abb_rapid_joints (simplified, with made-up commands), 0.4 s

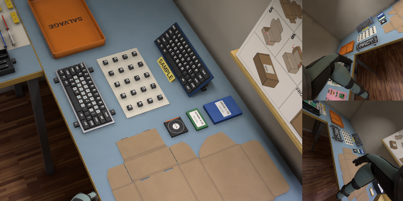R joints 62 87 -34 133 -139 98 -146, 445 -260 264, 0 0 -100, 100 0 0, 81, tips 13 -10 103, 18 89 104, 3 90 105. L joints 80 64 -46 114 99 -110 98, 530 181 282, 0 0 -100, -100 0 0, 81, tips 13 10 103, 18 -89 104, 3 -89 105. Torso joints 222. Base. Camera 53 -561 1393, 56 22 -80, 45 -89 7
T_ROB_R: MoveAbsJ [61.8,86.7,-34.0,133.1,-139.0,98.1,-146.4], v10, fine, tool0;
T_ROB_R: g_MoveTo 80.6;
T_ROB_R: Set_thumb [12.6,-10.3,103.3];
T_ROB_R: Set_index [17.8,89.0,104.3];
T_ROB_R: Set_middle [3.4,89.6,105.3];
T_ROB_L: MoveAbsJ [79.5,63.6,-46.3,113.6,98.9,-110.4,98.3], v10, fine, tool0;
T_ROB_L: g_MoveTo 80.6;
T_ROB_L: Set_thumb [12.7,10.3,103.3];
T_ROB_L: Set_index [17.8,-89.0,104.3];
T_ROB_L: Set_middle [3.4,-89.5,105.3];
Set_torso [222.2];
Set_base [0.0,0.0,0.0];

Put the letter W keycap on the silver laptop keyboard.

T_ROB_R: MoveAbsJ [61.8,86.7,-34.0,133.1,-139.0,98.1,-146.5], v80, fine, tool0;
T_ROB_L: MoveAbsJ [79.6,63.5,-46.4,113.5,98.9,-110.4,98.3], v300, fine, tool0;
Set_base [75.7,56.6,-8.7];
